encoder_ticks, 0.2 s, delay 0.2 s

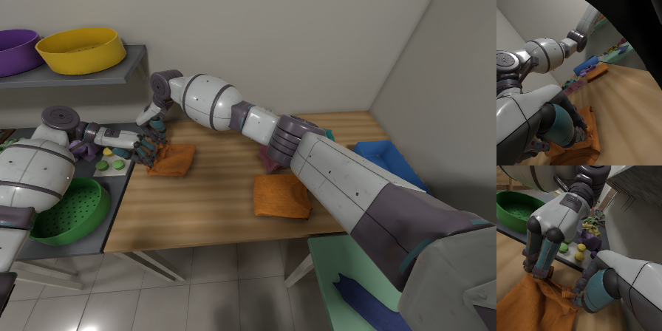R joints 90 4 -64 58 72 -65 -29, 845 188 70, -1 -5 -100, 30 95 -5, 0, tips 22 48 154, 29 66 155, 4 57 153. L joints 64 36 -28 77 100 -90 -77, 735 228 71, -2 -30 -95, 11 95 -30, 0, tips 20 -47 154, 31 -64 155, 6 -65 154. Torso joints 464. Base. Head -14 51. Camera 198 -19 617, 61 -15 -78, -24 -97 0
3068,2097,1320,2708,2864,1313,1720,0,22,48,154,29,66,155,4,57,153,2782,2463,1728,2923,3184,1022,1175,0,20,-47,154,31,-64,155,6,-65,154,464,0,0,2048,1887,2631

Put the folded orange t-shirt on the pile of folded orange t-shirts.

3060,2099,1326,2706,2868,1319,1711,0,26,85,137,29,40,144,7,49,148,2778,2463,1727,2924,3178,1025,1172,0,26,-86,136,28,-38,144,7,-53,148,464,0,0,2048,1887,2631
